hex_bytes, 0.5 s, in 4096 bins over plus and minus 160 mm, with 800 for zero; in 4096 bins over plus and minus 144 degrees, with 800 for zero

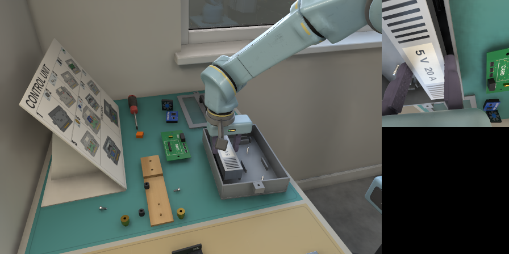R 71 431 531, -1 100 0, -99 -1 -16, 43. Base. Camera 495, 0 57 82, 100 -1 0

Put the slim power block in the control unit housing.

7FB7FD88D80080080087A800800800
